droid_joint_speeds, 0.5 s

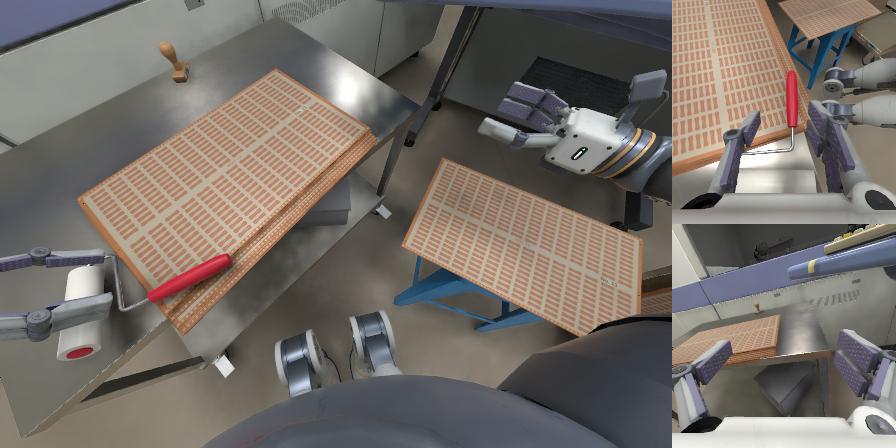R joints 121 116 63 125 21 -29 59, 390 -338 715, 82 57 -11, 54 -81 -23, 120. L joints 125 110 87 134 -54 -65 121, 285 265 691, 13 -67 -73, -96 -26 7, 60. Torso joints 244. Camera 164 -16 970, 38 -10 -92, -27 -96 0

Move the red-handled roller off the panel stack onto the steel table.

[0.00, 0.00, 0.00, 0.00, 0.00, 0.00, 0.00, 0.00, -0.04, -0.01, 0.03, 0.08, -0.13, -0.06, 0.13, 0.50, 0.000]
